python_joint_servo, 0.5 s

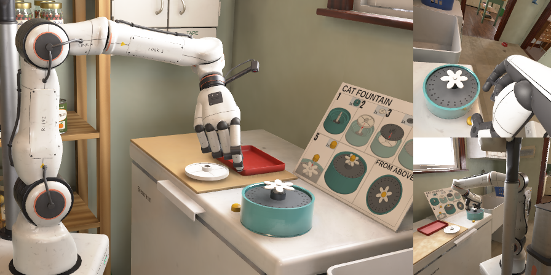R joints -29 -5 106 -76 108 97, 518 58 123, 30 -6 -95, -3 -100 5, 36, tips 21 27 164, 21 106 165, 9 62 105, -14 57 94, -30 55 85. Torso joints 306. Base. Camera 441 -1340 596, 0 96 -28, 100 2 4
arm.servo_j([-0.513, -0.084, 1.853, -1.335, 1.882, 1.692])
arm.gripper.move(0.036)
arm.move_thumb(0.021, 0.027, 0.164)
arm.move_index(0.021, 0.106, 0.165)
arm.move_middle(0.009, 0.062, 0.105)
arm.move_ring(-0.014, 0.057, 0.094)
arm.move_little(-0.030, 0.055, 0.085)
torso.move(0.306)
base.move(0.000, 0.000, 0.000)

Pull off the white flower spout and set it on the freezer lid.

arm.servo_j([-0.332, -0.051, 1.667, -1.241, 1.756, 1.185])
arm.move_thumb(0.022, 0.027, 0.164)
arm.move_index(0.022, 0.106, 0.165)
arm.move_little(-0.030, 0.056, 0.085)
